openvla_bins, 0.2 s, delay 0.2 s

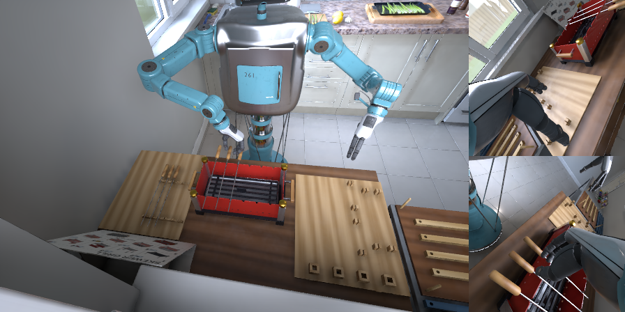R -14 -31 986, -19 66 73, 97 25 2, 21, tips 15 29 125, 21 65 126, 4 65 125. L 474 -38 908, 8 64 76, 56 -66 50, 96, tips 15 13 123, 21 -104 125, 4 -106 125. Base. Camera 921, -8 -64 -76

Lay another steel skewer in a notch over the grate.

92 130 130 129 130 130 56 128 128 128 128 128 128 128 128 128 128 128 128 128 128 128 255 128 128 128 128 128 128 128 128 128 128 128 128
